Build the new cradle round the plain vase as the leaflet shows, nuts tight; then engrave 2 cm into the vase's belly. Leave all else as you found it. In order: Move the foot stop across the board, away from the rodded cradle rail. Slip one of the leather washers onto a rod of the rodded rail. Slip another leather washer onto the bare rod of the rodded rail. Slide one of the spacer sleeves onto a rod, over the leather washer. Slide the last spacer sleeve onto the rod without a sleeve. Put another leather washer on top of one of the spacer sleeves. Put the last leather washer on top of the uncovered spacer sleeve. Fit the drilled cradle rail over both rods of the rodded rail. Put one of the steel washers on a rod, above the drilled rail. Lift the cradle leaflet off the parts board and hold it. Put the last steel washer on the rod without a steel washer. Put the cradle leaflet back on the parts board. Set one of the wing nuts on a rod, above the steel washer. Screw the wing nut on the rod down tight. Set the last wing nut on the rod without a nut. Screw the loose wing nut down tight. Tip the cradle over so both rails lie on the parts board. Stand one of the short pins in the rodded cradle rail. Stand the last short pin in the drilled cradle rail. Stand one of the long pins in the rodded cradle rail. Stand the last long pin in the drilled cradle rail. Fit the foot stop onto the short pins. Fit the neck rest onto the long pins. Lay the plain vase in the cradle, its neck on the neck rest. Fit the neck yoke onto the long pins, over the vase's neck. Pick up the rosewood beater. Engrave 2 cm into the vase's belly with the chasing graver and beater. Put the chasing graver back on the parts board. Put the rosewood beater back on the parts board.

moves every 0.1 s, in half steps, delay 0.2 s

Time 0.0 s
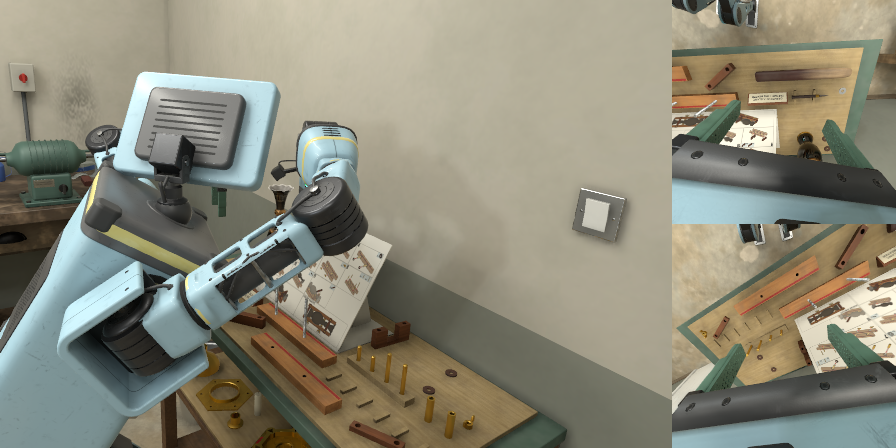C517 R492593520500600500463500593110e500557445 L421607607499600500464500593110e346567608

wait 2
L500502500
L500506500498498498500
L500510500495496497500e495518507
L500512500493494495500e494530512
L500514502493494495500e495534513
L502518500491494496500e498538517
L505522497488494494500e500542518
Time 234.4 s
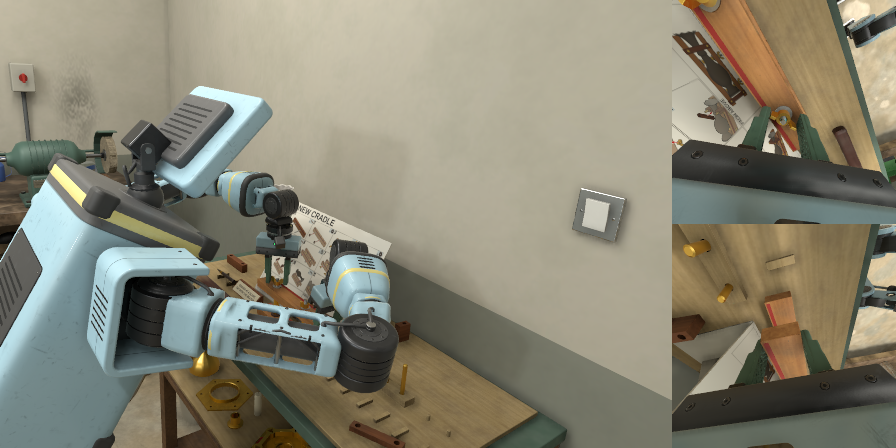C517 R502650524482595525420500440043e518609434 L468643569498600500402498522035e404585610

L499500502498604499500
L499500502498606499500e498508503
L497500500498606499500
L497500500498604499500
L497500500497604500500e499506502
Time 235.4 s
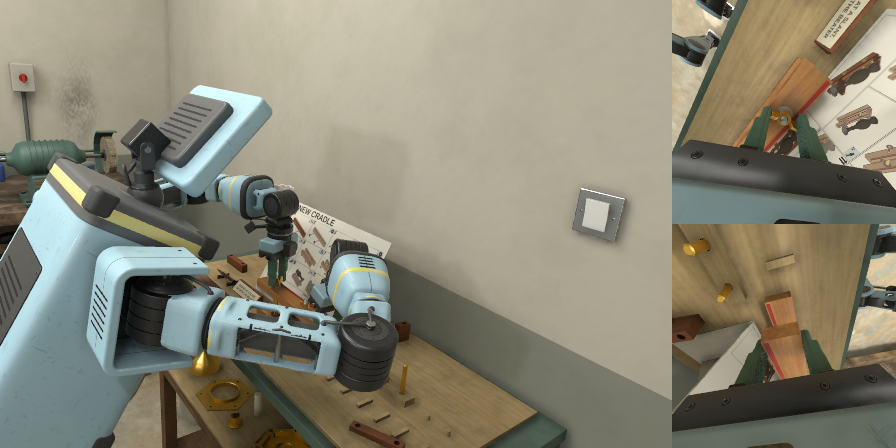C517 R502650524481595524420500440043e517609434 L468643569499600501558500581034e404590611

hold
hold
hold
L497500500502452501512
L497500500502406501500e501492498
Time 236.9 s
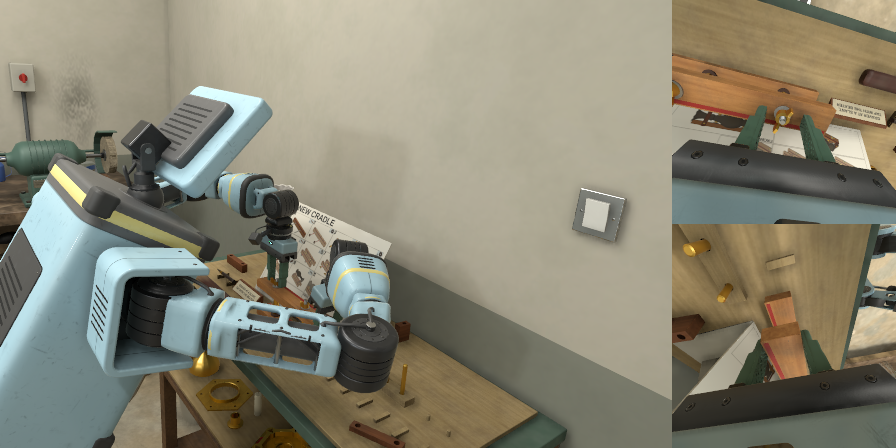C517 R502650524482595525420500440043e518609434 L468643569498600500432499573046e404587610

L501500498500386503500e500486497
L500500500502384501500
L500500500500404500500
L498500499500450500500
hold
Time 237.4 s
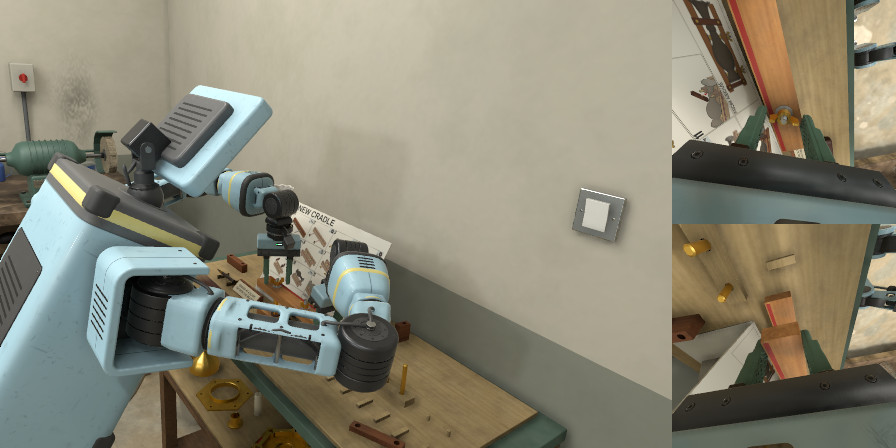C517 R502650524482595525420500440043e517609434 L468643569499600500403499475046e403584610

L500500500500498500500
hold
hold
L500500500500550500474e501498498
L500500500501600498500
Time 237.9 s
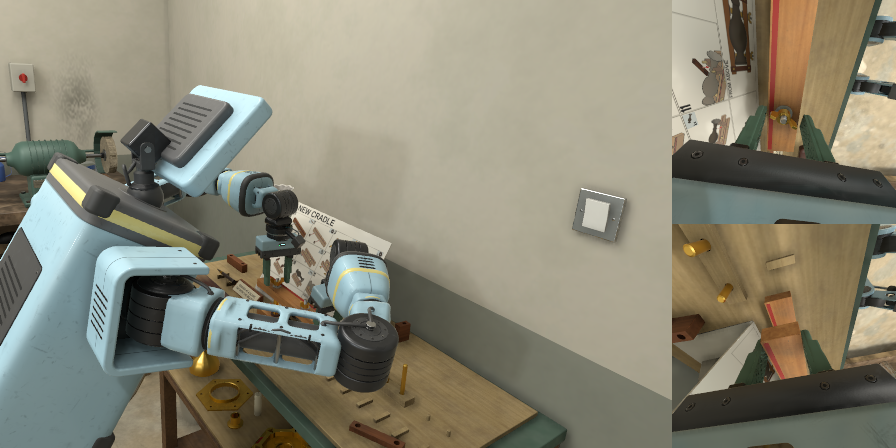C517 R502650524482595525420500440043e517609434 L468643569499600500411499454046e403584610

L500498500500618497500
L500498500498620499500e500514503
L500498500498620499500
L500500500498620499500e500510503
L498500499498620499500
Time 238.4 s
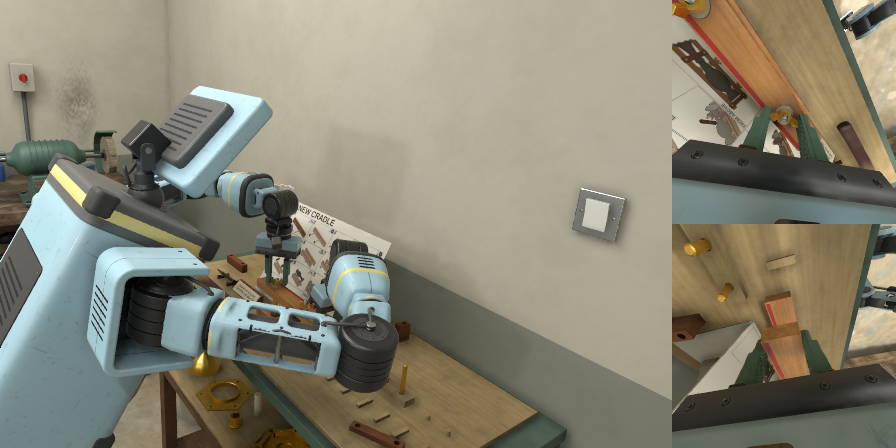C517 R502650524482595525420500440043e518609434 L468643569499600500405499532035e404586610

L497498500500620497500e498510503
L497498500497620498500
L499498502498620499500e499506502
L499498502498618499500
L499500502498616499500
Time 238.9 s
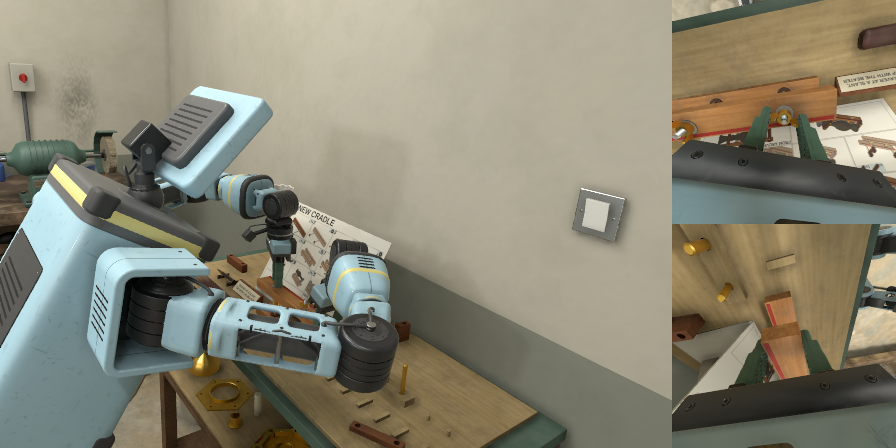C517 R502650524482595524420500440043e518609434 L469643569499600501488499599035e404589610

L497500500498614499500e499504502
L498498503498610499500
L498498503500576500500
L498498503500530500500
hold
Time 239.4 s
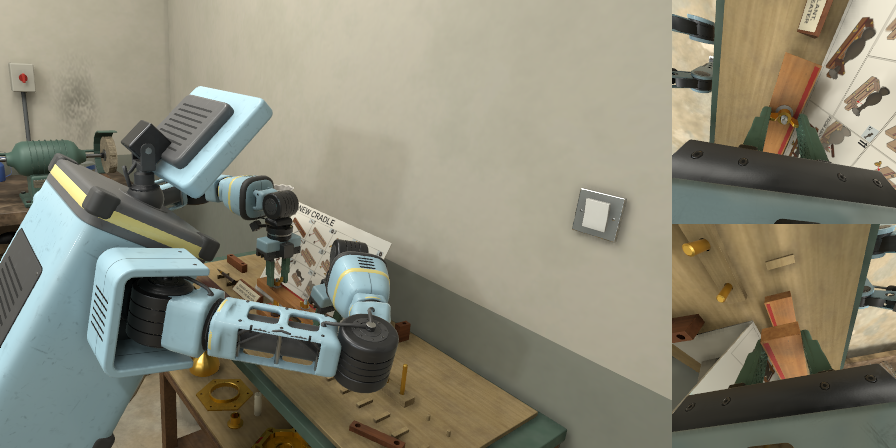C517 R502650524481595525420500440043e518609434 L469643569499600500581500558035e404591611

hold
L500500500500500500500
hold
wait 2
L499498502500452503511
L498498503500404503500
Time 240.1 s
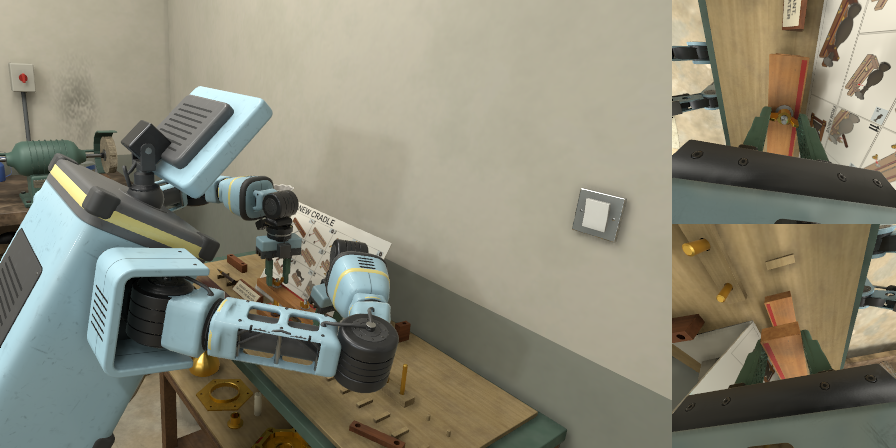C517 R502650524481595525420500440043e518609434 L469643569499600500589500546035e404591611

L499500502500384500500e497488500
L500500500500382500500
L500498500500382503500
L498500499499384502500e501492498
L498500499499386502500
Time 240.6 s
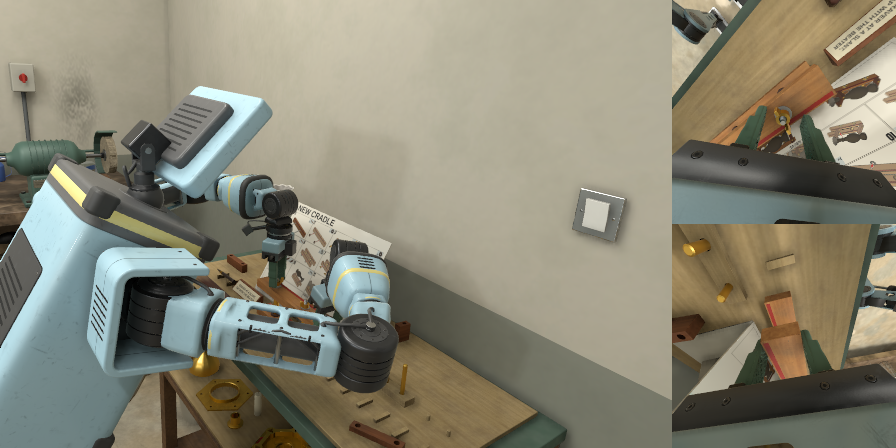C517 R502650524482595525420500440043e518609434 L468643569499600500519500598046e404590611

L500500500500386503500
L500498500500384503500e501488498
L500500500502382501500
L500500500500382500500e496484499
L500500500500380500500
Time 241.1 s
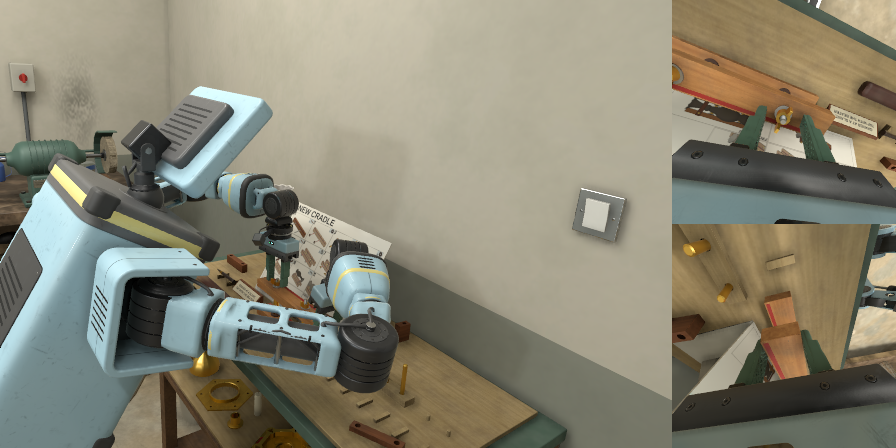C517 R502650524482595525420500440043e518609434 L468643569499600500422499563046e403587611

L500498500500380503500
L500500500499382502500e500486497
L500500500500416500500
L500498500500464500500
L500500500
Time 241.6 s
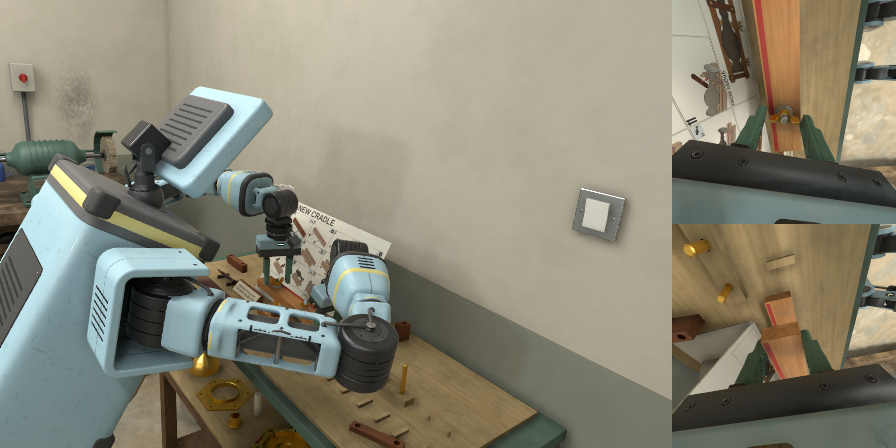C517 R502650524482595525420500440043e518609434 L468643569500600500408500460046e403584610

L500500500500500500500
L500500500500502500474
L500500500500536500500
L500500500501584498500
L500502500501612498500e502510501
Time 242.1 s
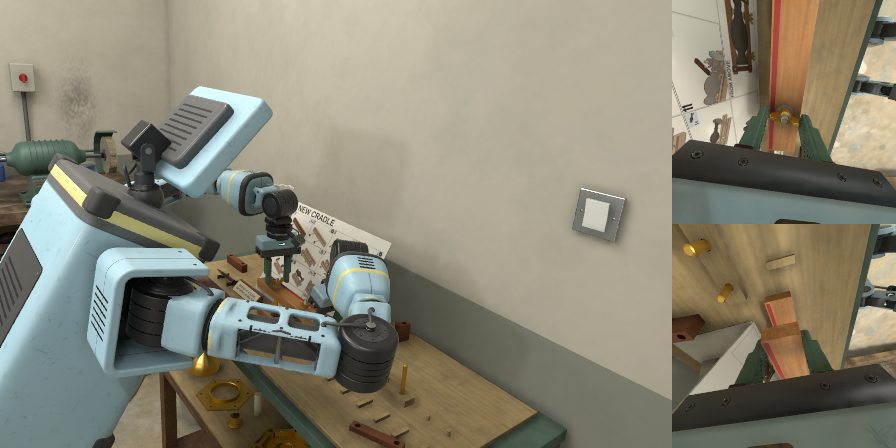C517 R502650524481595525420500440043e518609434 L468643569500600500410499456036e403583610

L500502500500620497500
L498502499500620497500
L498502499500620497500e500512503
L498502499500618497500
L497502500500616497500e498510503
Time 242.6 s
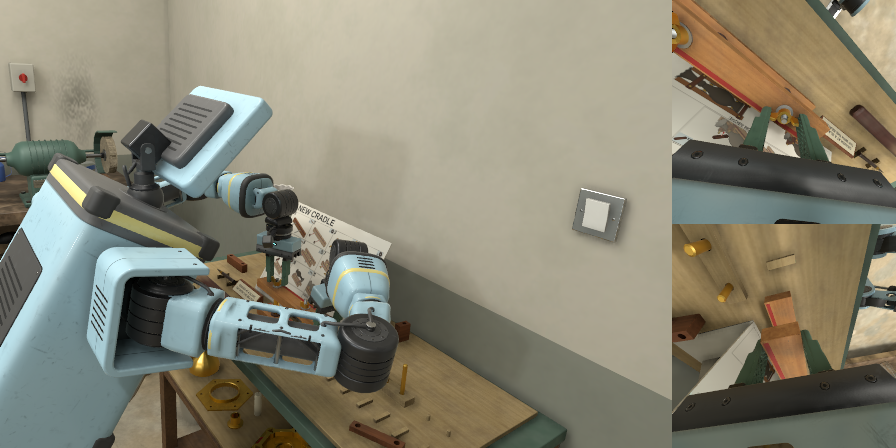C517 R502650524482595525420501440043e518609434 L469643569500600500417500556035e403587611

L497502500500616497500
L497502500500614497500e498510503
L497502500498614499500
L496502502498614499500e499506502
L496502502500614497500
